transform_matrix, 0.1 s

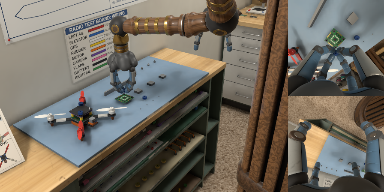R 602 -354 1061, 0 0 -100, 0 100 0, 195, tips 0 -110 179, 109 0 179, 0 109 179, -109 0 179. L 628 151 952, 0 0 -100, 22 -98 0, 15, tips 0 17 178, 18 1 178, 0 -17 179, -16 0 178. Base. Camera -449 736 1598, 73 -47 -49, -55 -83 -3
right matrix: -1.000 0.000 -0.003 0.602 0.000 1.000 0.001 -0.354 0.003 0.001 -1.000 1.061; gripper: 0.195; thumb: 0.000 -0.110 0.179; index: 0.109 0.000 0.179; middle: 0.000 0.109 0.179; ring: -0.109 0.000 0.179
left matrix: 0.976 0.218 0.001 0.628 0.218 -0.976 0.001 0.151 0.001 -0.001 -1.000 0.952; gripper: 0.015; thumb: 0.000 0.017 0.178; index: 0.018 0.001 0.178; middle: 0.000 -0.017 0.179; ring: -0.016 0.000 0.178
base: 0.000 0.000 0.000

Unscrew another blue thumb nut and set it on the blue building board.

right matrix: -1.000 0.000 -0.001 0.602 0.000 1.000 0.001 -0.354 0.001 0.001 -1.000 1.061
left matrix: 0.974 -0.228 0.003 0.631 -0.228 -0.974 -0.006 0.098 0.005 0.006 -1.000 0.942; gripper: 0.000; thumb: 0.000 0.010 0.174; index: 0.007 0.001 0.173; middle: 0.000 -0.007 0.173; ring: -0.005 0.000 0.172
